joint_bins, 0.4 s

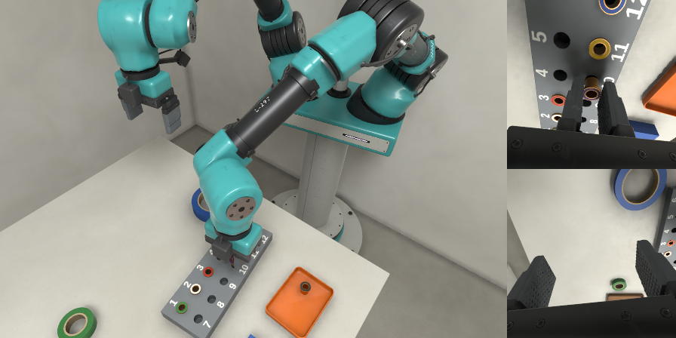R joints -11 31 95 -23 60 24, 637 -234 244, 0 0 -100, 0 100 0, 94. L joints -20 62 72 -24 54 34, 747 20 60, 2 0 -100, 2 100 0, 20. Camera 1031 216 632, -64 -34 -69, -47 88 0

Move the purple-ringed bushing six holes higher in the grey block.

128 128 128 128 128 128 255 128 122 146 114 104 141 0
